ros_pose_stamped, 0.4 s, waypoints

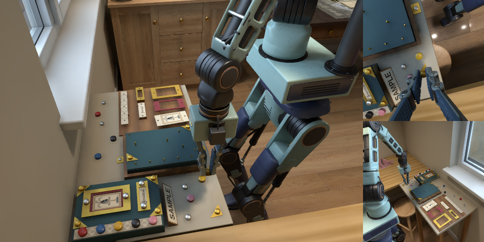R 347 288 83, 1 0 -100, -100 5 -1, 12. Base. Camera 509 729 632, -16 -75 -65, -98 21 0
pose: {position: {x: 0.3474, y: 0.2877, z: 0.0830}, orientation: {x: -0.689, y: 0.725, z: -0.001, w: 0.004}}
gripper: {position: 0.0124}
base: {forward: 0.0000, left: 0.0000, turn_left: 0.000}

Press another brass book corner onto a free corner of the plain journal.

pose: {position: {x: 0.3535, y: 0.1961, z: 0.0845}, orientation: {x: -0.687, y: 0.727, z: -0.001, w: -0.004}}
gripper: {position: 0.0000}
base: {forward: 0.0000, left: 0.0005, turn_left: 0.000}
